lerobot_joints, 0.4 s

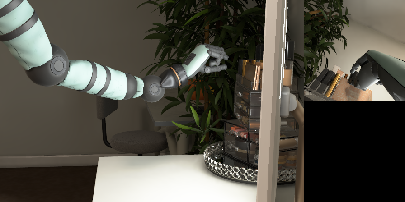R joints -42 29 52 34 32 10, 632 376 1061, 95 23 -21, 22 -3 97, 4, tips 15 33 124, 22 60 126, 5 44 74, -11 40 66, -27 37 59. Torso joints 418. Camera 318 -770 1144, 9 98 -17, 100 -9 0
{"j1.pos": -42.4, "j2.pos": 29.4, "j3.pos": 52.4, "j4.pos": 34.4, "j5.pos": 31.7, "j6.pos": 10.3, "grip.pos": 4, "thumb_x.pos": 14.8, "thumb_y.pos": 33.2, "thumb_z.pos": 124.5, "index_x.pos": 21.6, "index_y.pos": 60.3, "index_z.pos": 125.5, "middle_x.pos": 5.0, "middle_y.pos": 43.6, "middle_z.pos": 74.0, "ring_x.pos": -11.3, "ring_y.pos": 40.2, "ring_z.pos": 66.0, "little_x.pos": -27.0, "little_y.pos": 37.2, "little_z.pos": 59.1, "t1.pos": 417.6}

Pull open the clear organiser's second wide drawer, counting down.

{"j1.pos": -42.4, "j2.pos": 29.1, "j3.pos": 54.1, "j4.pos": 33.9, "j5.pos": 30.6, "j6.pos": 9.4, "grip.pos": 4, "thumb_x.pos": 14.9, "thumb_y.pos": 33.0, "thumb_z.pos": 124.5, "index_x.pos": 21.9, "index_y.pos": 60.6, "index_z.pos": 125.5, "middle_x.pos": 5.0, "middle_y.pos": 44.3, "middle_z.pos": 73.8, "ring_x.pos": -11.3, "ring_y.pos": 40.2, "ring_z.pos": 66.1, "little_x.pos": -27.2, "little_y.pos": 37.1, "little_z.pos": 59.1, "t1.pos": 374.9}
